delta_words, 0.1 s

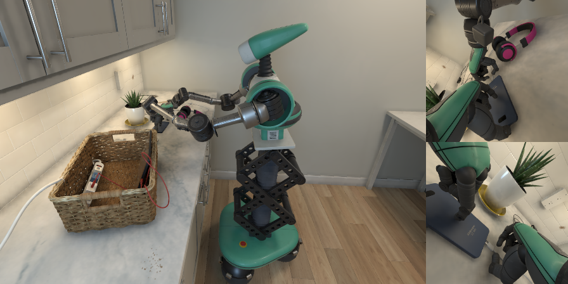R -293 580 1384, -11 98 19, -98 -14 14, 6, tips 18 32 107, 18 62 108, 7 44 73, -10 40 62, -21 39 57. L -307 561 1232, -14 98 11, -11 9 -99, 44, tips 17 -7 125, 15 -87 126, 6 -44 74, -10 -40 67, -21 -39 59. Base. Camera 1494, 0 47 88, 100 -1 0

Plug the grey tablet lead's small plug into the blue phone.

R left 1 down 1 tipaway 0 open 1t500499500i499500501m500500501r500500502l500500502 L left 1 down 14 near 2 tipnear 1 close 15t501496499i502509500m500500500r500500500l500500499
